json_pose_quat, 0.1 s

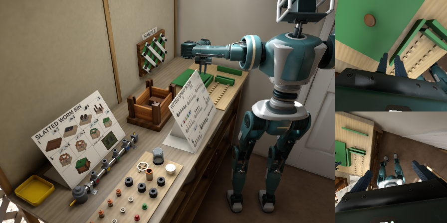R 404 -103 1332, 0 0 -100, 0 -100 0, 110. L 387 405 976, -1 0 -100, -18 -98 1, 20. Base. Camera -1241 632 1835, 80 1 -59, 1 -100 -1
{"right": {"position": [0.404, -0.103, 1.332], "rotation": [0.000, -1.000, 0.001, 0.000], "gripper": 0.110}, "left": {"position": [0.387, 0.405, 0.976], "rotation": [0.002, 0.996, -0.091, -0.004], "gripper": 0.020}, "base": [0.000, 0.000, 0.000]}

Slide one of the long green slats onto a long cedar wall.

{"left": {"position": [0.413, 0.369, 0.972], "rotation": [0.002, 0.986, -0.169, -0.005]}}
